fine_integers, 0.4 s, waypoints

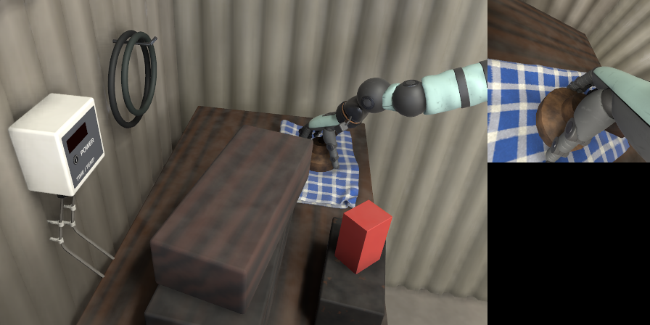R 339 -106 24, 0 0 -100, 80 -60 0, 96, tips 15 -12 123, 26 104 125, 5 105 126, -16 101 122, -39 97 106. Camera 385 827 643, 13 -80 -58, -98 -17 3
33886,-10550,2420,28076,14083,31,9600,1459,-1245,12288,2574,10368,12503,500,10502,12573,-1561,10085,12212,-3861,9694,10586

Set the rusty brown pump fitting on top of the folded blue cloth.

33764,-10497,4302,28085,14085,17,9550,1508,-1192,12343,2574,10468,12403,500,10528,12570,-1537,10114,12207,-3936,9783,10538
